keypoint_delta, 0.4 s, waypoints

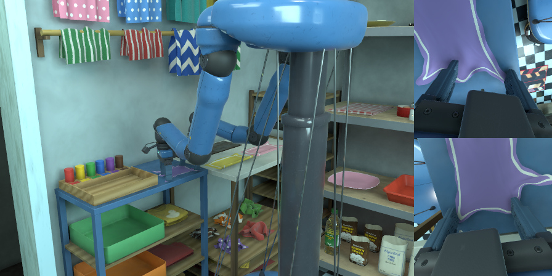R -89 577 1776, -17 97 -18, -73 0 68, 89. L -187 579 1651, 3 100 1, 34 0 -94, 79. Base. Camera 1323, 0 24 97, 100 1 0

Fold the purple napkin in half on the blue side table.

R501506502502499496497500503 L491510498512497495492503497 B500500500
